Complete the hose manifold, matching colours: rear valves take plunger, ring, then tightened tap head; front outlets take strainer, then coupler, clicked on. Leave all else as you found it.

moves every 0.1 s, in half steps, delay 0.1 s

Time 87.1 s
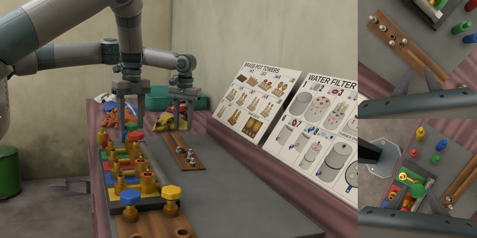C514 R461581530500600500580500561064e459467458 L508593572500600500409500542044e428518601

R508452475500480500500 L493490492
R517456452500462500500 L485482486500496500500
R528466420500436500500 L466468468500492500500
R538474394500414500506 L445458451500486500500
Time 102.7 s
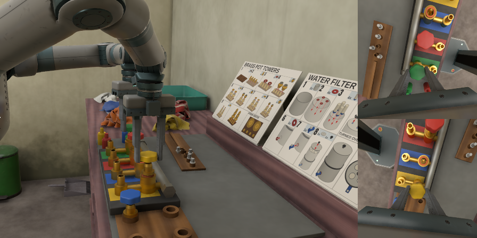C514 R483582456500600499595501531050e465484380 L461583530500600499421499439050e424522607

hold
hold
hold
R498500502500454500514 L497498503502468498514e500490498
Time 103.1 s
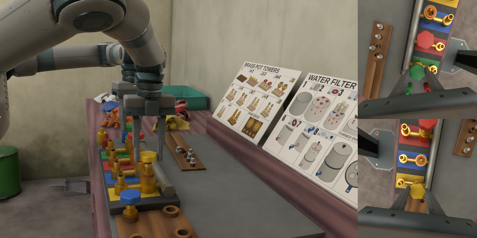C514 R483582456500600499596501528050e465484380 L461583530499600499421499439050e424522607

R498500502500410500500 L497498503502434498500
R498498502500372500500e508526490 L498498502502398498500
R498496500502356498500 L498498500502374500500
R498496500502350500500e508524492 L498498500502358500500
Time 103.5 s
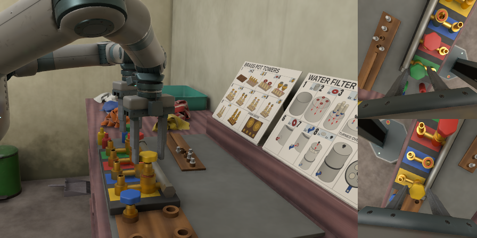C514 R483582457500600499573501568064e466488378 L461583530500600500448500415064e424520607

R498498500500350500500 L498498500502352500500
R498498500500350500500 L498498500500350500500
R498498502500348498500e506522493 L498498502500348500500e498488498
R498498502500348500500 L498498502500348500500
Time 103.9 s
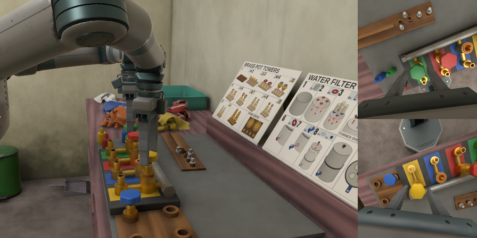C514 R483582456500600500500500600064e467492376 L461583530500600500526500403064e424519606

R498498502500348500500 L498498502500348500500
R498498500500348500500e507524497 L498498502500348500500
R498496502500348500500 L498500502500348500500
R498498500500348500500 L498500500502348500500e500484498
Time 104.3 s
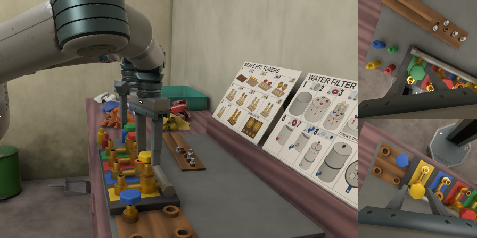C514 R483582457500600500425500567064e468495375 L461583530500600500589500454064e424517607

R498498502500348500500 L498498500502348500500
R498498500500348500500e505520497 L498498500500348500500
R498498500500350500500 L498498500500348500500
R498496502500350500500 L498500502500348500500e498486500
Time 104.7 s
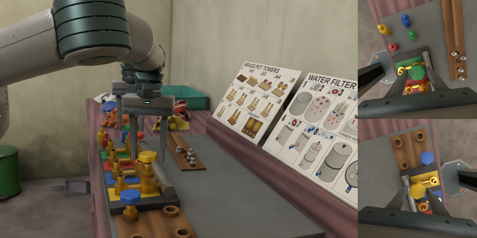C514 R483582456500600500401500489064e468498374 L461583530500600500594500535064e423514606

R498496502500348500500 L498498502500348500500
R498498502500348500500e505518497 L498498502500350500500
R498498500500348500500 L498498502500350500500
R496498501500350500500e504514501 L498498502500348500500
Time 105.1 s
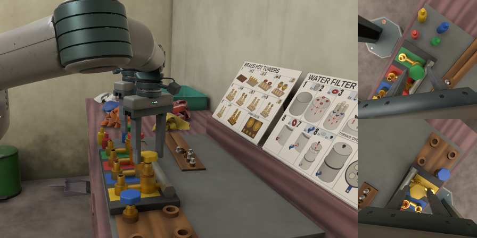C514 R483582457500600500441500419064e469501374 L461583530500600500537500593064e423512606

R496498501500358500500 L498498500500350500500e498482498
R498498500500396500500 L498498500500364500500
R498498500500440500500 L498498502500384500500
L498498500500422500500
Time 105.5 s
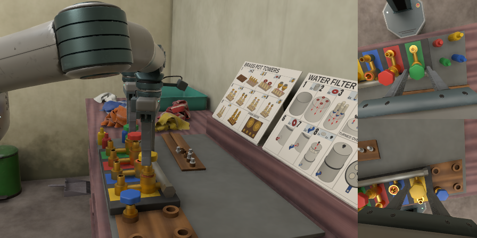C514 R483582457500600501507501400064e469503373 L461583530500600500460500592064e423509606

hold
L498498500500482500500
L498498502
hold
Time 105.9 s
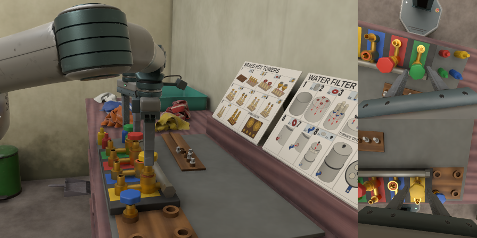C514 R483582457500600501514501401064e469503373 L462583530500600500438500578064e423508606

hold
R498498502500500500460 L498498502500500500460
R498498502500500500460 L498498500500500500460
R498498500500500500460 L498498502500500500460
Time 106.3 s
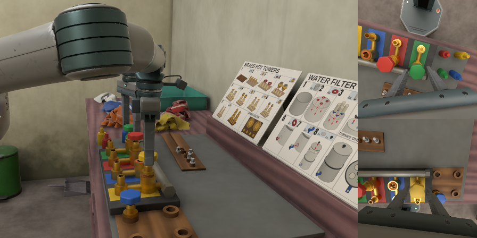C514 R483582457500600501514501401050e469503373 L462583530500600500437500578050e423508606

R498498500500500500490 L496498501500500500490
R498498500500504500490 L498498502500504500490
R498498500500524500490 L496498501500524500490
R498498500500550500500 L496500501500550500500
R498498500500586500500e501492506 L496500501500584500500e502510500
